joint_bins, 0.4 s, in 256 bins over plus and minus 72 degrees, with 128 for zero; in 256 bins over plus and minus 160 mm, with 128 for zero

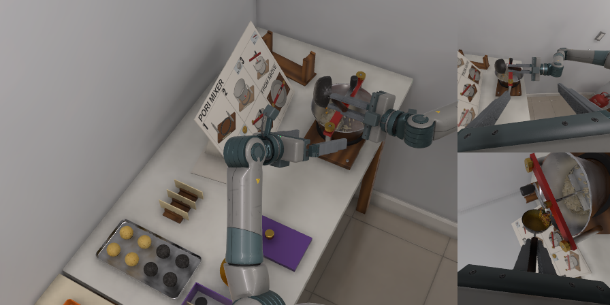R joints 50 50 -68 125 -10 -70 19, 710 -240 206, 97 2 -22, -20 50 -84, 17. L joints 66 26 -42 94 -74 81 -11, 610 -13 333, -14 -84 -52, -92 -8 39, 128. Torso joints 713. Base. Camera 130 751 1448, 44 -43 -79, -74 -67 -5

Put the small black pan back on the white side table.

116 130 132 126 107 136 145 0 128 128 128 128 128 128 128 255 128 128 128 128
